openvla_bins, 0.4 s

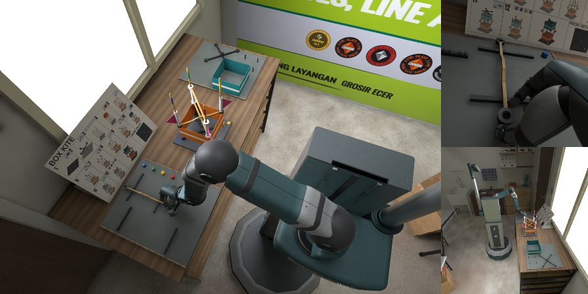R -227 233 1074, -28 67 69, -64 -66 39, 18, tips 15 24 124, 15 70 126, 6 43 74. Base. Camera 1076, -3 -48 -88

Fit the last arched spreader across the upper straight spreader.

128 129 130 128 128 128 37 128 131 128 128 123 128 128 128 128 128 128 128
